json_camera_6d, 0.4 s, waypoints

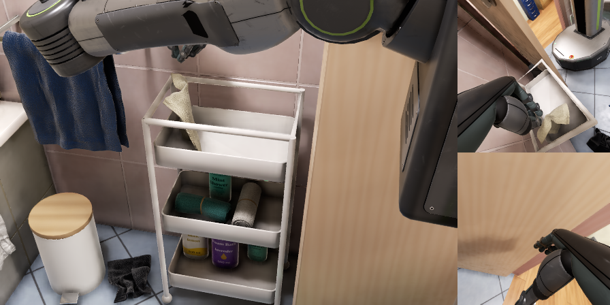R 867 55 876, 0 80 60, 28 -58 77, 114, tips 18 -13 147, 25 124 148, 5 125 149, -15 125 145, -33 123 122. L -102 -217 1092, -16 70 70, -96 -26 4, 0, tips 17 -44 149, 29 -58 149, 8 -62 150, -12 -51 67, -26 -49 60. Camera 1254, 0 -80 -61
{"right": {"position": [0.867, 0.055, 0.876], "rotation": [-0.961, -0.165, 0.222, 0.277, -0.581, 0.766], "gripper": 0.114, "thumb": [0.018, -0.013, 0.147], "index": [0.025, 0.124, 0.148], "middle": [0.005, 0.125, 0.149], "ring": [-0.015, 0.125, 0.145], "little": [-0.033, 0.123, 0.122]}, "left": {"position": [-0.102, -0.217, 1.092], "rotation": [-0.208, 0.665, -0.717, -0.964, -0.261, 0.038], "gripper": 0.000, "thumb": [0.017, -0.044, 0.149], "index": [0.029, -0.058, 0.149], "middle": [0.008, -0.062, 0.150], "ring": [-0.012, -0.051, 0.067], "little": [-0.026, -0.049, 0.060]}}

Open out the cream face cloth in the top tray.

{"right": {"position": [0.867, 0.055, 0.876], "rotation": [-0.961, -0.167, 0.221, 0.277, -0.581, 0.765], "gripper": 0.114, "thumb": [0.018, -0.013, 0.147], "index": [0.025, 0.124, 0.148], "middle": [0.005, 0.125, 0.149], "ring": [-0.015, 0.125, 0.145], "little": [-0.033, 0.123, 0.122]}, "left": {"position": [-0.102, -0.217, 1.092], "rotation": [-0.208, 0.665, -0.717, -0.964, -0.261, 0.037], "gripper": 0.000, "thumb": [0.019, -0.056, 0.145], "index": [0.027, -0.053, 0.147], "middle": [0.007, -0.057, 0.147], "ring": [-0.012, -0.051, 0.067], "little": [-0.025, -0.049, 0.061]}}
